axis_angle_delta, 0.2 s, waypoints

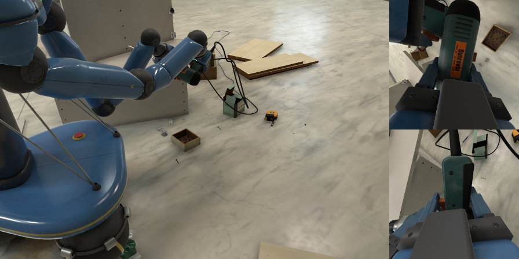R 616 340 411, 19 67 -72, 74 -58 -34, 63. L 516 356 396, 47 39 -79, -64 -46 -61, 60. Camera 292 -892 921, 19 81 -56, 97 -25 -4

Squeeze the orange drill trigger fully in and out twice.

right position: 0.0 0.0 0.2; rotation: -0.04 -0.52 -0.85 0.9; gripper: 5.3
left position: 0.0 -0.1 0.4; rotation: 0.21 -0.98 0.03 1.1; gripper: 5.0
